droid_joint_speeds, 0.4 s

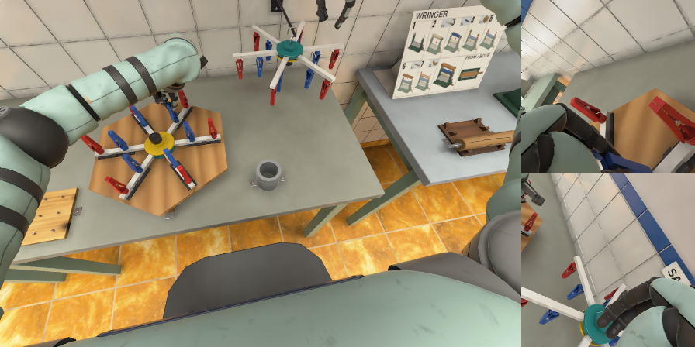R joints 78 69 -47 85 117 -86 24, 580 -266 352, 0 0 -100, 82 57 0, 26, tips 13 20 105, 18 59 105, 3 59 105. L joints 78 28 -67 69 89 -131 157, 600 150 149, -1 4 -100, -51 -86 -3, 1, tips 15 -29 104, 15 -48 105, 6 -37 53. Torso joints 278. Base. Camera 106 -15 587, 47 -10 -88, -19 -98 2

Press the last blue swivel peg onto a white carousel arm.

[0.00, 0.01, 0.00, 0.02, 0.00, 0.00, 0.01, 0.68, 0.000, 0.000, 0.000, 0.000, 0.000, 0.000, 0.000, 0.000, 0.000, 0.02, 0.02, 0.00, 0.05, 0.05, -0.06, 0.05, 0.96, -0.004, 0.037, 0.011, -0.003, -0.033, 0.012, 0.000, 0.000, 0.000, 0.000, 0.000, 0.000, 0.000]
